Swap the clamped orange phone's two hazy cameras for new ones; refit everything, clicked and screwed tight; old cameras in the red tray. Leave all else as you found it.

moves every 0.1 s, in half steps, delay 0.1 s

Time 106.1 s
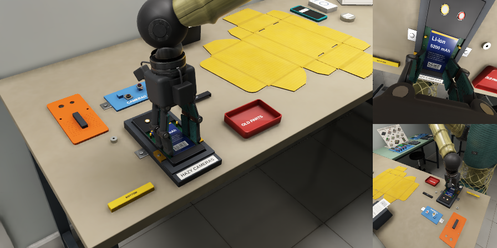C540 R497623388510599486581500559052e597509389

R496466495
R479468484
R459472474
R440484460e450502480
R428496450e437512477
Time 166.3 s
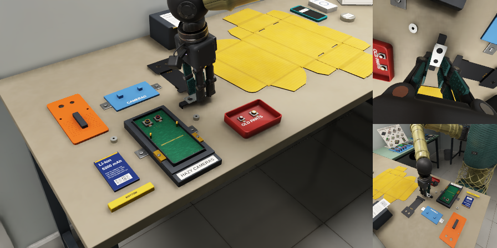C540 R511626436514599510442499581025e615532406

R490456490e498482493
R477452475e487482490
R460462457e468482486
R443478436e451486482
R434492428e440490480
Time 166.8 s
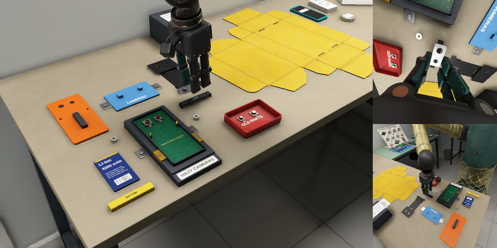C540 R506616431513599510442499581025e612527403

R431498425e436494479
R436504432e442500481
R449514441e449504484
R468524463e466510492
R486528485e483514499
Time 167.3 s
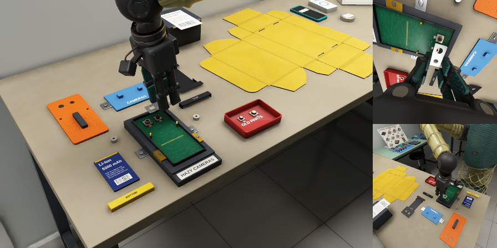C540 R490616413514598511442500581025e596526398

R497524498e495512504
Re499508504
R501502498500498500500
R501500498
hold
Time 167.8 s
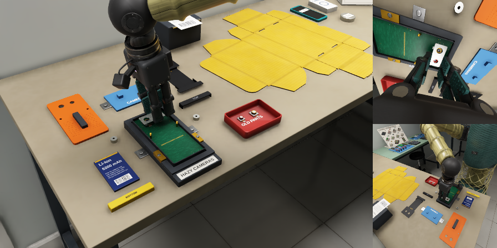C540 R487621410514599510441500581025e593528398

hold
R500500500
R502502501
R502506501499500502500
R500508500
hold
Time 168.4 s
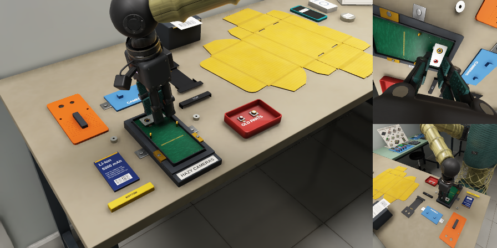C540 R487622410513599510441500581025e594529399

hold
R500500500
R500500500
hold
hold
R500498500
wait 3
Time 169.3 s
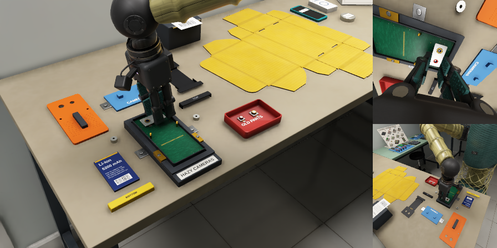C540 R487622410513599510441500581025e594529399

R498500499500500500510
R498500499500500500503
R500496500
R500490500
R500488500
hold
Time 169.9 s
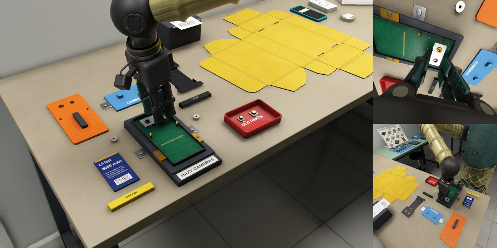C540 R487621410513599510441500581028e594528399

hold
hold
R501500498500500500472
hold
hold
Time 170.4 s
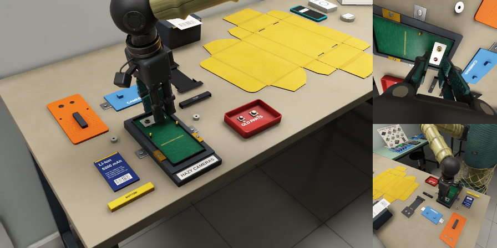C540 R487621410513599510441500581028e594528398

hold
hold
hold
R498498499506500492500
R497498498516500479500
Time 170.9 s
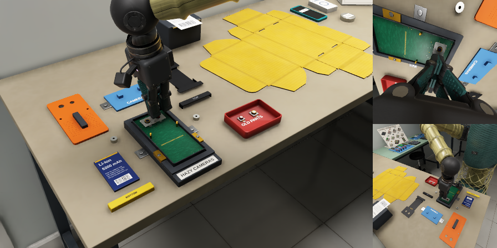C540 R487621410513599510441500581000e594528398

R494498495521500473500
R492500497521500473500e430492460
R497508500516500479500e446502472
R500518500508500489500e471508488
R501520498
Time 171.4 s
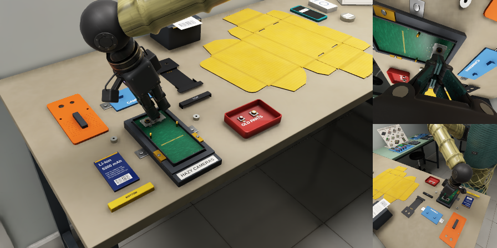C540 R486621410533591524441500581000e579525390

R501530498
R501532498
R501534498498500499500
hold
hold
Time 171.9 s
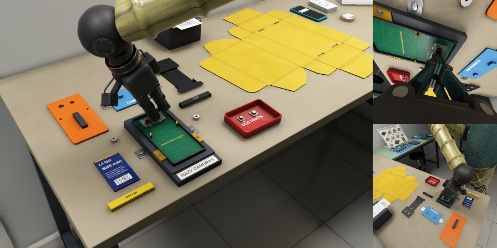C540 R486622410533591526441498581000e578525390

R501512498
R501496498
R501492498
hold
hold
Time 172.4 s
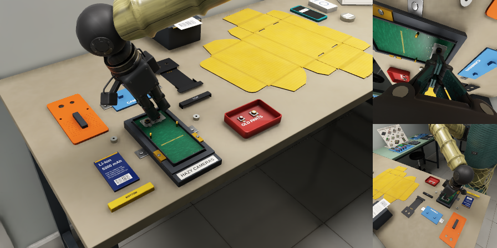C540 R486621409534591525441500581000e578525389

hold
R502496501492500511540e531506521
R503490502482500524500
R506488505478500529500
R505488504481500525500
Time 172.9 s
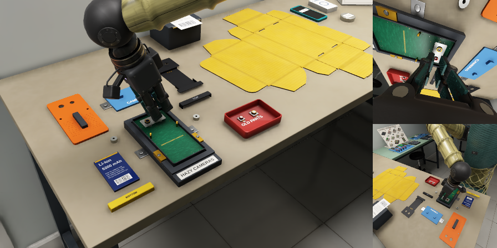C540 R486620409529593521441500581014e585525393

R503492500488500516500
hold
hold
hold
R508498516500520500534e504506505
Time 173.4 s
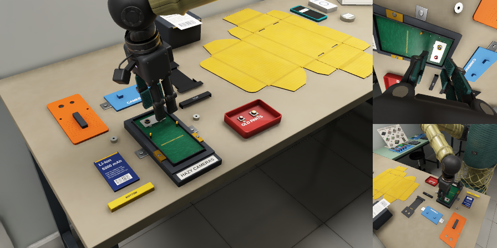C540 R487618410514598510441500581040e594526397

R516496535500540500500e505508506
R521496551500560497500e505506504
R525496559500574497500e502506504
R529496565500578497500e504506505
R530496566500580497500e507510508
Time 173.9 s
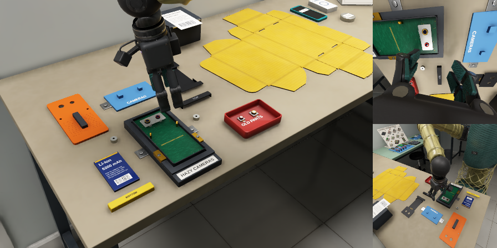C540 R491617419518598504473501596074e595528399

R529496567501580496500e507512508
R529496567501580496500e507512508
R528496566500580497500e511512508
R527500563501576498500e513512510
R523512553501562498500e510516510
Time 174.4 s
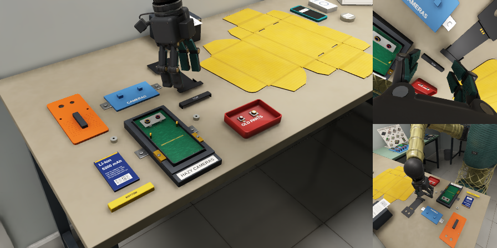C540 R499616437518598489548501588074e597531401

R517524538500546497500e506520509
R508534519501524498500
R502536507501508498500
R500522500
R498506499
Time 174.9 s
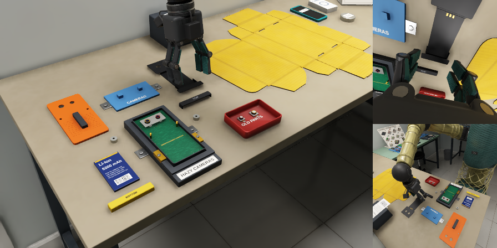C540 R504623448513597481581500558074e598536403

hold
hold
hold
R501506498500500503492
R501514498
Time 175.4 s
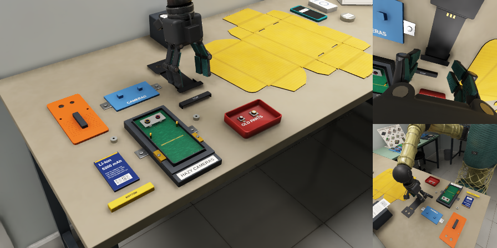C540 R504624448514597482581500558074e598536403

R500518500
R498516499
R498508499
R501502498
hold
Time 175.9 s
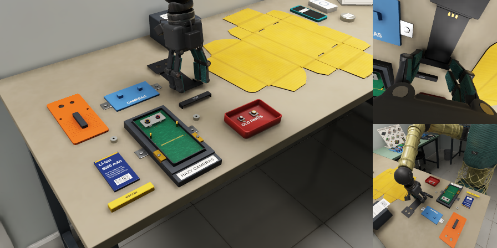C540 R504628448512598482581501558066e598537404

R500500500
R500500500500498500482
hold
R498500499500500500500
hold
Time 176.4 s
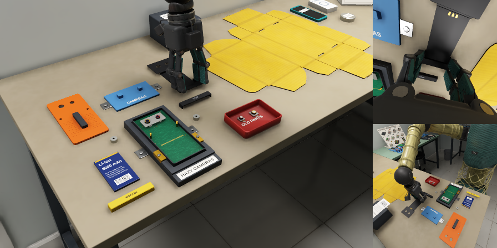C540 R504628448513598482581501559058e598537404

R500496500
R501482498
R501464496e507486498
R500450487e512476494
R498448473e512468491
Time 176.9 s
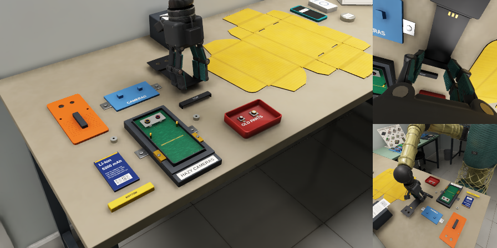C540 R504624447513598482581501559057e599535403

R497458448e517460488
R498472423e520456487
R499486409e520458487
R498494403e517464488
R498498400e512466487
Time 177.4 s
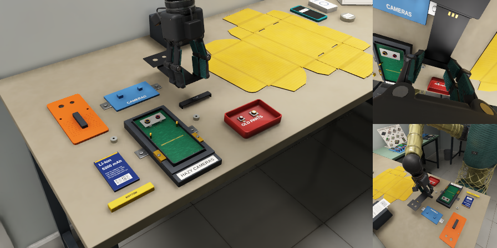C540 R503615431513598483581500559057e604524400

R498498400e509466484
R496496399e505468484
R496498399e502472484
R496498399e499472482
R498500400e495474481
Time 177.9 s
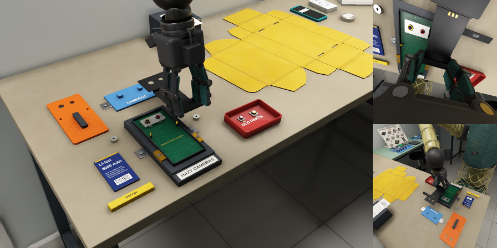C540 R502614404512598483581500559057e606515396

R498504410e492478484
R498514423e488488489
R498528453e487502498
R499536484e486514505
R500526500e492512507
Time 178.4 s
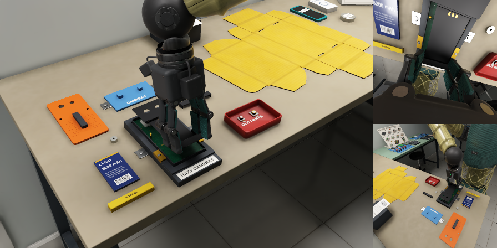C540 R502617382513598482581500559057e603510392

Re498506503
hold
hold
hold
R500500500500500497500
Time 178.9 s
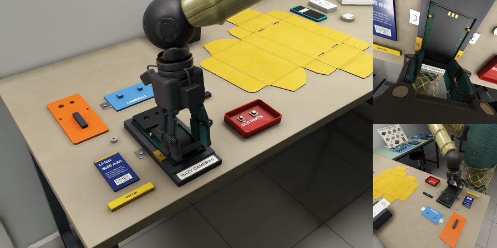C540 R502621382513598482581501559057e603512392

R498502499496502495500
R498504499
R500504500498500499500
R500502500
hold
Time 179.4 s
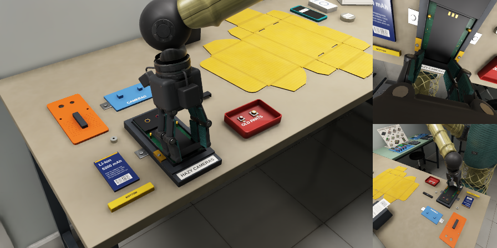C540 R502622382515597480581500558057e601513393

hold
R500500500
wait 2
R500500500500500500510
R500500500500500500505
hold
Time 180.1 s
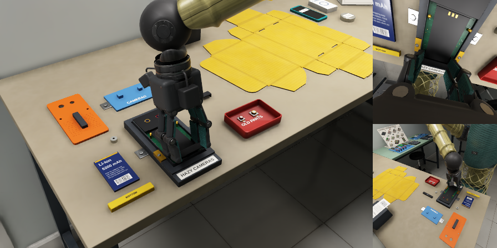C540 R502622382515597480581500558058e601513393

hold
R500496500
R500488500
R500486500
hold
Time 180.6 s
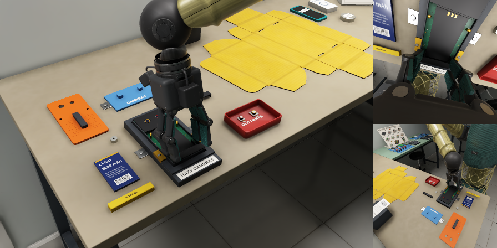C540 R502621382515597480581500558062e601513393

hold
hold
R487500518508500506460e498500499
R472502537516500512500e496494495
R465504546521500516500e492490491
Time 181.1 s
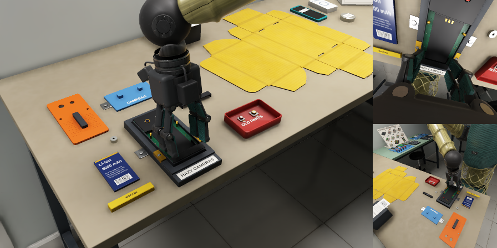C540 R500620385512598484581500558059e601512392

R464508548522500517500e490490490
R470514540519500515500
R478518529513500510500
R489522514508500506500
R496524505
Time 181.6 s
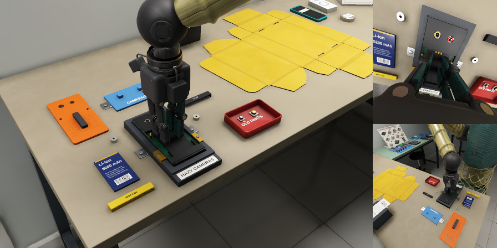C540 R492623396500600499581500558022e599511390

R500526500
R500534500
R500536500
hold
hold
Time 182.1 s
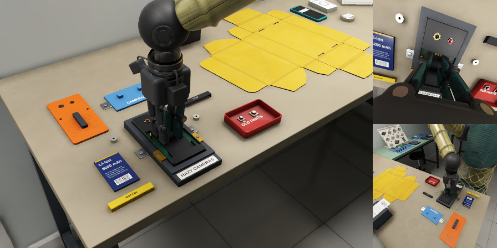C540 R492624396499600500581500558022e598511390

R503514500e501508506
R502494497e507498500
R505474494e511486496
R505458494e513480492
R502470497
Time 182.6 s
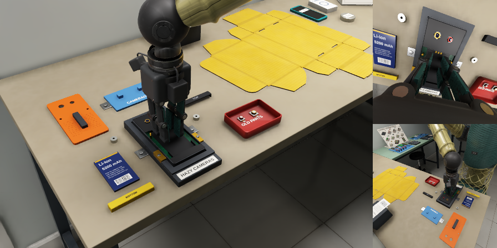C540 R492621395500600500581500558022e599510390

hold
R500502500
hold
hold
hold
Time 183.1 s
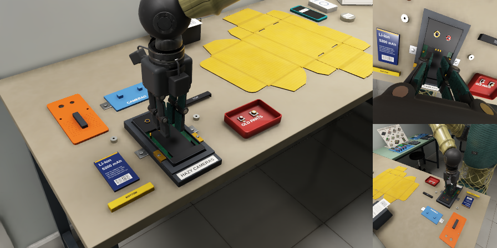C540 R493618395500600500581500558022e601508389

R497480498498500499540
R492462491498500499540
R473466469495500496540
R454486448493500492525e450510487
R441504435492500491500e434522488
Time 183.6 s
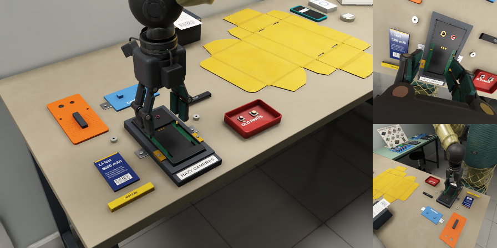C540 R489612390502600497581500558069e599506387

R438512430489500492500
R441514432488500493500
R443516436489500494500e434530485
R458528453492500494500e449532491
R476536472495500496500e464530498
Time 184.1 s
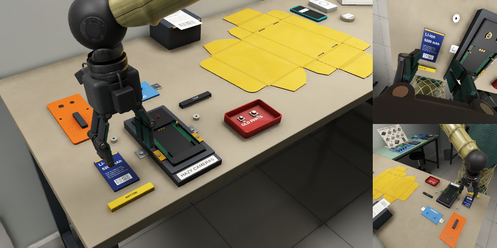C540 R472616372509599488581500558070e580513383

R490538487
R498534496
R501522498
hold
hold
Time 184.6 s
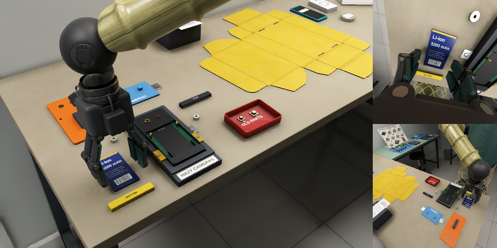C540 R470624370510598486581500558070e574518383

hold
R500506500500500500492
R500514500
R500516500
R500514500
R500508500499498502500
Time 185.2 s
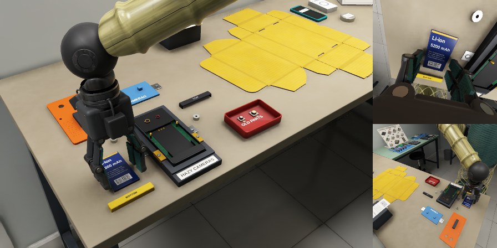C540 R470626370510598486581500558062e573519383

hold
R500500500500500500500
hold
R501500498500500500482
hold
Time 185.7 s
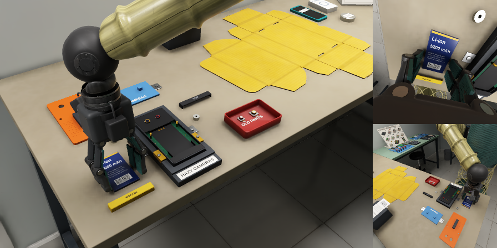C540 R470628370510598486581500559062e573520383

R500498500
hold
R500496500
R502482501
R503464502e511486498
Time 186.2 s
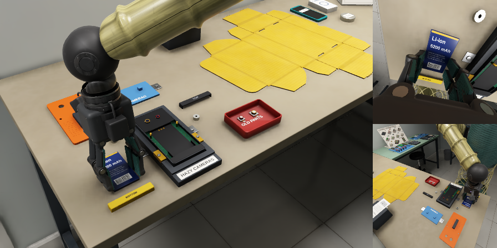C540 R470628370510598486581500559053e573520383

R511450506e522480501
R522448514e532476504
R541458529e546476512
R561470542e563478520
R574484551e571482526
